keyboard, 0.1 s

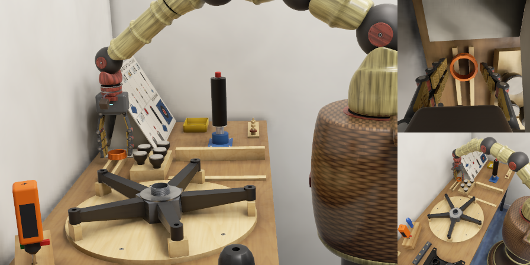R -278 538 1703, 0 100 0, 99 0 -10, 68. Base. Camera 582, -1 28 96, 100 4 0

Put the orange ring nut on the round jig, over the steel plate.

> x23
